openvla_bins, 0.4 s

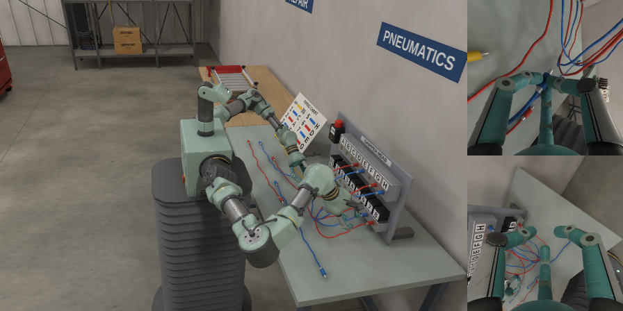R 389 212 1182, 57 63 53, -80 58 17, 32, tips 0 -24 146, 21 12 147, -20 12 147. L 351 123 1740, 31 89 -33, 43 -44 -79, 10, tips 0 11 142, 14 -4 144, -13 -5 143. Base. Camera 1112, 4 -85 -52

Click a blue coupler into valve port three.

128 128 128 128 128 128 56 128 128 128 128 128 128 128 128 128 147 125 126 116 78 108 0 128 128 128 128 128 128 128 128 128 128 128 128
